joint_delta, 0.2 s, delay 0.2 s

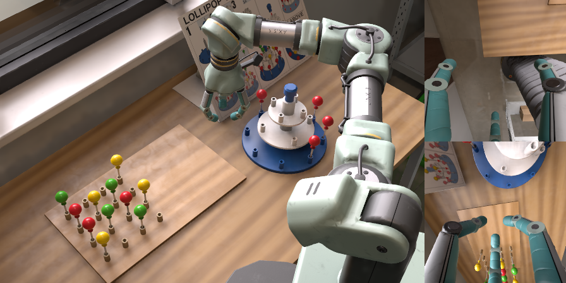R joints 86 89 -85 98 -126 110 41, 361 -570 928, 0 -1 -100, -38 93 -1, 34, tips 0 -25 147, 22 12 146, -22 13 147. L joints 115 41 -90 113 -108 122 -59, 415 180 1103, 0 0 -100, 0 -100 0, 142, tips 0 82 147, 71 -41 147, -71 -41 147. Torso joints 338. Base. Camera 87 348 1887, 21 -64 -74, -95 -31 0

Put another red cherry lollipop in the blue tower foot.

R592378383563529463684501t500500500i500500500m499500500 L503500498500502498501500 B500500500
